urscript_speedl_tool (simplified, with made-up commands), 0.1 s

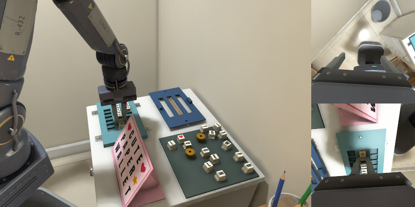R -120 468 580, 0 100 0, -95 0 -31, 17. L -532 268 793, 0 100 0, 89 0 -46, 110. Base. Camera 1226, 0 58 82, 100 1 0

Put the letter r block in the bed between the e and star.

right: speedl(in_tool([0.002, -0.009, 0.013, 0.00, 0.00, 0.00]), a=5)
right: rq_move(225)
left: speedl(in_tool([0.000, 0.000, 0.000, 0.00, 0.00, 0.00]), a=5)
left: rq_move(0)
set_base([0.000, 0.000, 0.00])
